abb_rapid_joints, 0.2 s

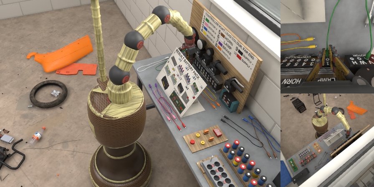R joints -21 32 26 78 -6 35 25, 684 229 78, 16 0 -99, 0 100 0, 12. Torso joints 221. Base. Camera -317 -1193 1483, 26 64 -72, 93 -37 1
MoveAbsJ [-20.6,31.6,26.3,78.4,-5.7,34.7,24.7], vmax, fine, tool0;
g_MoveTo 12.4;
Set_torso [220.9];
Set_base [0.0,0.0,0.0];

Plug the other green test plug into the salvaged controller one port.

MoveAbsJ [-20.4,32.5,25.9,77.4,-5.6,35.2,24.5], vmax, fine, tool0;
g_MoveTo 6.6;
